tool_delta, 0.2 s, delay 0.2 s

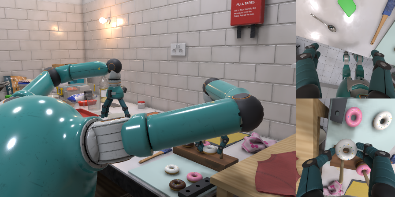R 230 372 921, -1 100 2, -85 -1 53, 49, tips 0 -34 145, 12 33 146, -12 33 146. L -155 306 1163, 0 100 0, 82 0 -57, 126, tips 0 75 145, 12 -74 147, -12 -74 147. Base. Camera 1246, 0 19 98, 100 2 0

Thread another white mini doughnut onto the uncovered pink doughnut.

R493505473500500471485t500502500i500499501m500499501 L500500500 B500500500
